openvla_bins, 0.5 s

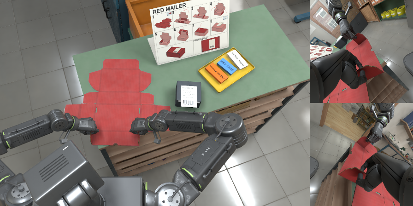R -79 139 1262, -9 43 90, -98 -19 -1, 0, tips 14 30 90, 16 42 90, 5 37 53, -8 34 49, -18 34 44. L -286 138 1258, 4 43 90, -98 18 -4, 0, tips 14 -29 90, 16 -41 91, 5 -37 54, -8 -33 49, -18 -33 44. Base. Camera 1246, 2 -44 -90

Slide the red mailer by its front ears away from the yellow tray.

132 134 125 129 128 127 0 128 128 128 128 128 128 128 128 128 127 129 127 128 128 128 131 134 125 128 127 127 0 128 128 128 128 128 127 128 127 127 128 127 127 128 127 127 128 128 128
